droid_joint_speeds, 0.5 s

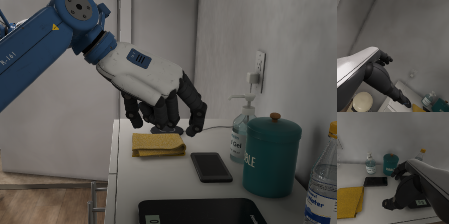R joints 34 33 -41 120 17 -85 81, 730 -110 141, 22 37 -90, 92 -39 6, 95, tips 22 7 177, 33 124 177, 9 123 178, -14 57 94, -30 56 84. L joints -41 17 35 144 48 -21 56, 489 420 252, 80 -54 -25, -59 -75 -30, 136, tips 21 15 175, 30 -148 177, 6 -149 178, -18 -150 173, -40 -147 146. Torso joints 392. Camera 652 -853 386, 11 95 -29, 99 -10 3

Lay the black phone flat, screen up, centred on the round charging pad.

[0.48, -0.33, -0.41, -0.77, 0.19, 0.01, -0.74, 0.30, 0.000, -0.012, -0.001, 0.000, 0.007, 0.001, 0.000, 0.009, 0.000, 0.000, -0.002, 0.003, 0.000, -0.002, 0.005, 0.00, 0.00, 0.00, 0.00, 0.00, 0.00, 0.00, 0.00, 0.000, 0.000, 0.000, 0.000, 0.000, 0.000, 0.000, 0.000, 0.000, 0.000, 0.000, 0.000, 0.000, 0.000, 0.000, 0.000]
